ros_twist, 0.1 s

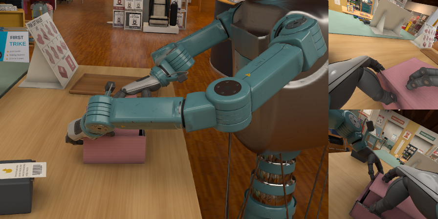R 495 125 890, 19 24 -95, 98 0 20, 77, tips 15 1 125, 22 93 125, 5 95 125. L 587 158 858, -42 -72 -55, -91 32 27, 73, tips 15 -3 124, 21 -91 126, 4 -91 125. Base. Camera 585 1303 1310, -15 -94 -31, -99 14 6

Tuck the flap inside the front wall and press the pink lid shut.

right_twist: {linear: {x: -0.055, y: -0.088, z: 0.024}, angular: {x: -0.03, y: -0.03, z: -0.07}}
right_gripper: {position: 0.068}
right_thumb: {thumb_x: 0.010, thumb_y: 0.047, thumb_z: 0.002}
right_index: {index_x: -0.010, index_y: -0.030, index_z: 0.000}
right_middle: {middle_x: 0.000, middle_y: 0.000, middle_z: 0.000}
left_twist: {linear: {x: 0.000, y: 0.000, z: 0.000}, angular: {x: 0.00, y: 0.00, z: 0.00}}
left_gripper: {position: 0.073}
left_thumb: {thumb_x: 0.000, thumb_y: 0.000, thumb_z: 0.000}
left_index: {index_x: 0.000, index_y: 0.000, index_z: 0.000}
left_middle: {middle_x: 0.000, middle_y: 0.000, middle_z: 0.000}
cmd_vel: {linear: {x: 0.000, y: 0.000}, angular: {z: 0.00}}
